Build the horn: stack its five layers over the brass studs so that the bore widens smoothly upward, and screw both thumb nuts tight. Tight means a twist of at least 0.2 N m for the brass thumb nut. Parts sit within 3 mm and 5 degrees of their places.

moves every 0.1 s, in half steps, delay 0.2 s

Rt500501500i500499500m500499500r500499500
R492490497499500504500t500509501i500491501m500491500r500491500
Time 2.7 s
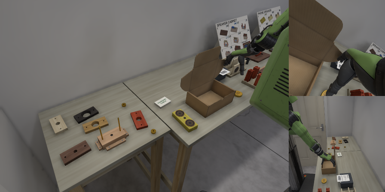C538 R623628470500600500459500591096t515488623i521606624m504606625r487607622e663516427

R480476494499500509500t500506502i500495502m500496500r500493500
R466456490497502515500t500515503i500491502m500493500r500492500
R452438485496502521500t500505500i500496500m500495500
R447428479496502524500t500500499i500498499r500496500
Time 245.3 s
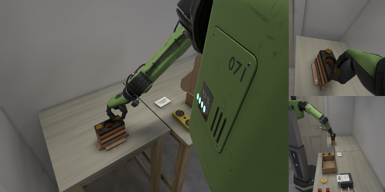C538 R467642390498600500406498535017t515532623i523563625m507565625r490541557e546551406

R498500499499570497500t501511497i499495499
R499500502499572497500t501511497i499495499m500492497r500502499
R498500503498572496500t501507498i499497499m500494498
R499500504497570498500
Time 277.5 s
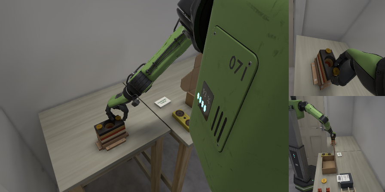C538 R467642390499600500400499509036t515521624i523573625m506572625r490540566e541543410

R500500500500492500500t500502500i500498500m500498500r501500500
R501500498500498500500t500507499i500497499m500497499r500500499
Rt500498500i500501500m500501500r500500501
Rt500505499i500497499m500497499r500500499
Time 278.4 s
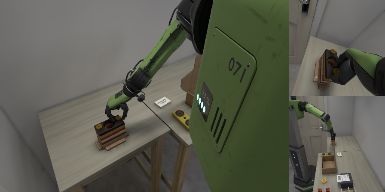C538 R467642390499600500400499494027t515526624i523568626m506568625r490540566e539541411

Rt499500500i500499499m500495500
Rt500506499i500495499m500498499r500500499
Rt502517495i499490497m500493497r500500497
Rt503525491i498486496m500489495
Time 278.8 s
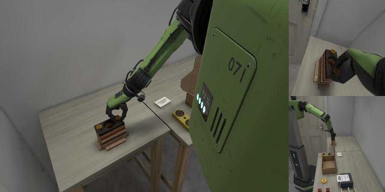C538 R467642390499600500400499494019t515529625i524563626m506563626r490540566e539541411

Rt502520493i498488496m500492496r500500497
R501500498500510500500t503518494i498488496m499492497r500500497
R498500499500520500500t503514496i498490497r500500497
R498500499500532500500t504515495r500500497
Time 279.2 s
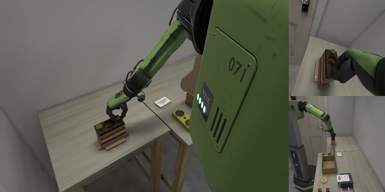C538 R467642390499600500400499497011t513534623i524560625m506561624r490540562e540541411

R498500499500540500500t504513496i498493498m500495498r500500497
R498500499499536502500t504510497i499495498m501497499
R498500499499526502500t504508498i499496499r500501497
R498500499500514500500t504507498m500497499
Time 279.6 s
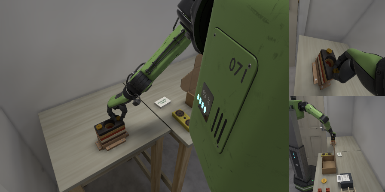C538 R467642390499600500403499523010t514534623i524558625m506560624r490540559e544547408

Ri499497499
Rt501508498i499496499r500501499
hold
R500500500i499497499r500502499
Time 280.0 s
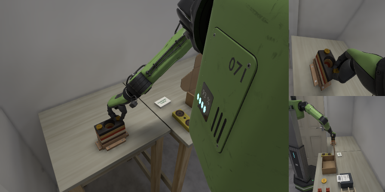C538 R467642390499600500404499529011t515533624i524558625m506560624r490542556e545549407

Ri499496499
Rt501507498
R500502500500508500500t502506498
R498502499500520500500t502506499i499497499r500500501
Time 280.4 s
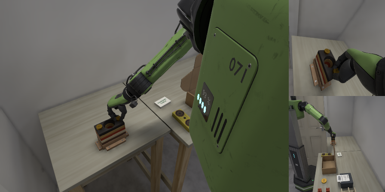C538 R467642390499600500404499529010t514534624i524558625m506560624r490543555e545549407

R498502499502534501500t501504499i499498499m501499500r500499501
R498502499500546500500r500499502
R498502499500546500500r500499502
R498502499500536500500r500499502
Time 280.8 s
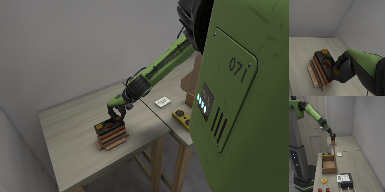C538 R467642390498600501414498551012t513533624i524558625m506561625r490543557e548556403

R497502501501520498500t503506499i499497499m500497499
Rt502506499i499499499m500496499
R501500503500502500500i499498500r500500499
R501500503t500506498i499499499m500495498r500501499
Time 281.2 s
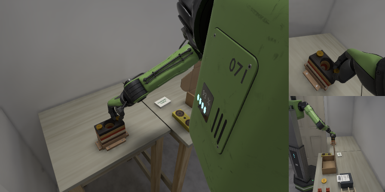C538 R467642390499600501424498565010t516534624i524557625m506562626r490542558e550563398

Ri499497499m500496498
Rt500502500i500501500m500498500r500500501
Rt500499500i500502500m500501500r500499502
Rt499498500i500504500m500502500
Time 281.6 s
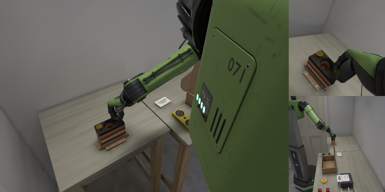C538 R467642390499600501424498565010t516534624i523557625m506562625r490542558e550563398

Rt499496500i500505500m500504500
Rt499495500i500506500m500505500
Rt499490501i500510501m500508500r500499503
Rr500499505
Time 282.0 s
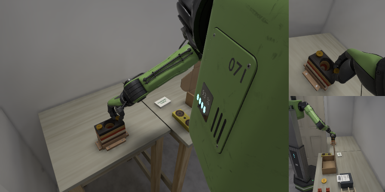C538 R467642390499600501424498565020t516530624i524563625m506566626r490542559e550563399

Rt499494500i500506500r500499505
hold
Ri500501500r500500502
hold
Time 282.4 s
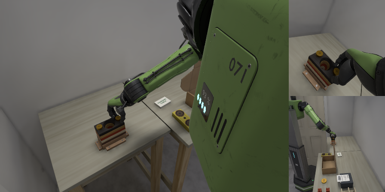C538 R467642390499600501424498565034t515522624i524571625m506572626r490540565e550563399

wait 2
R497494501
R499486502t500499501
R500472500502500501500
R500462500501500503500
